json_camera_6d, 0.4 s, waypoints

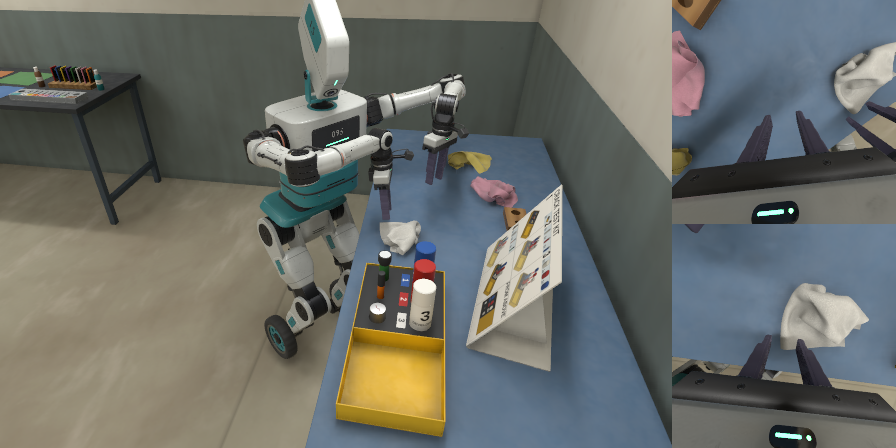R 169 -42 1518, 14 83 54, -18 56 -81, 46. L 335 -158 1558, -3 82 57, -72 38 -58, 45. Base. Camera 888, -1 -82 -57
{"right": {"position": [0.169, -0.042, 1.518], "rotation": [0.973, -0.016, -0.229, -0.181, 0.561, -0.808], "gripper": 0.046}, "left": {"position": [0.335, -0.158, 1.558], "rotation": [0.696, 0.425, -0.578, -0.717, 0.382, -0.583], "gripper": 0.045}, "base": [0.000, 0.000, 0.000]}

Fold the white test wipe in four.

{"right": {"position": [0.166, -0.042, 1.518], "rotation": [0.972, -0.023, -0.234, -0.182, 0.559, -0.809], "gripper": 0.046}, "left": {"position": [0.308, -0.087, 1.520], "rotation": [0.933, 0.282, -0.224, -0.347, 0.536, -0.770], "gripper": 0.045}, "base": [0.000, 0.000, 0.000]}
